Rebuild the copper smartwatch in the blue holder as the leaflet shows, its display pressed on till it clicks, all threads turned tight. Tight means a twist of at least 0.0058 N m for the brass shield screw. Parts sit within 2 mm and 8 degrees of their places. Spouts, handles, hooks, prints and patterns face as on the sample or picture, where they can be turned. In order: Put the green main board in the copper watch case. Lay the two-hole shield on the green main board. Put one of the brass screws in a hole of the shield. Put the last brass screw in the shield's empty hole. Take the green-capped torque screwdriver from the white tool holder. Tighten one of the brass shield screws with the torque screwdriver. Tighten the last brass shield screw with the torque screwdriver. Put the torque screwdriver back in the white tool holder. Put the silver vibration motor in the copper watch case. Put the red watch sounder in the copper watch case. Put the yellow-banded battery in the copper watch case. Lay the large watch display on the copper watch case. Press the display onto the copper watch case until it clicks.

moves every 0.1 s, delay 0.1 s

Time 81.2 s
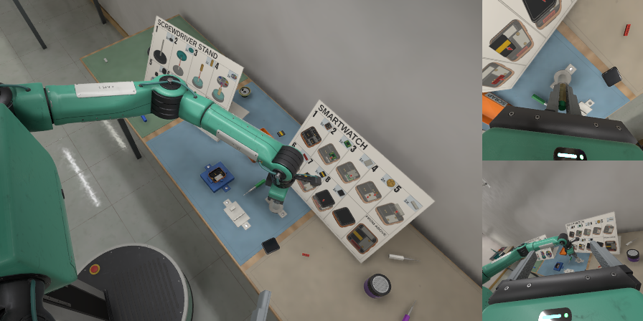C559 R520636265527521594587538467110e467708204 L528739359500600500462500407013e447671404

hold
hold
L498499501500500500495
hold
hold
L498498502
hold
hold
L498499501
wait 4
L498490502
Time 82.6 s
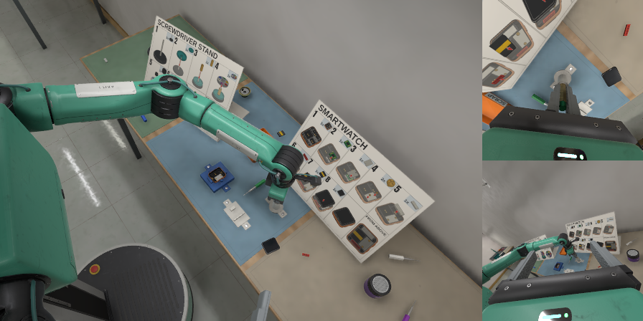C559 R520636265527521594587538467110e467708204 L528739359500600500462500407011e447671404

L498479502
L497464502
L493457503500496500500
L478467511500478500500
L463484520500458500500
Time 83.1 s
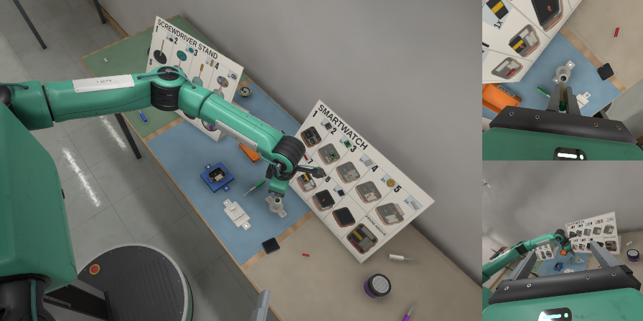C559 R520636265527521594587538467110e467708204 L527726360500600500464500407011e447665408

L460495524500447500500
L464498522500443501500
L468499517499441501500
L470500515500441500500
L471500515500442500500
